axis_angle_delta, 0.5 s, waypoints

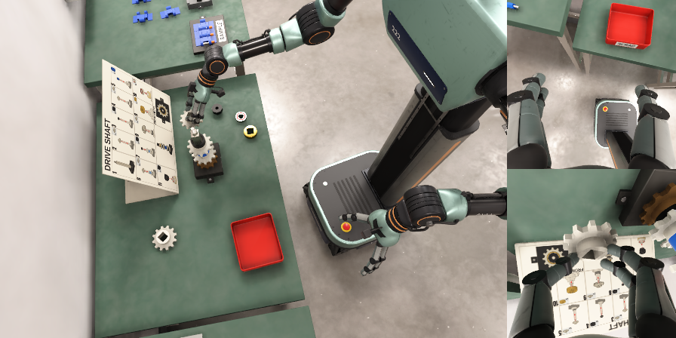R 640 -346 112, 59 10 -80, 2 99 14, 35, tips 0 -27 145, 12 30 147, -12 20 145. L 330 280 203, 50 0 -87, 0 -100 0, 126, tips 0 75 145, 12 -74 147, -12 -74 147. Base. Camera 584 381 1155, -7 -39 -92, -94 34 -7

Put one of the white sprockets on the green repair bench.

right position: 0.1 -1.5 -7.4; rotation: -0.13 -0.08 -0.99 3.1; gripper: 2.0; thumb: 0.0 0.9 -0.3; index: 0.0 -1.0 -0.2; middle: 0.0 0.0 0.0
left position: 0.0 0.0 0.0
base: 0.0 0.0 0.0
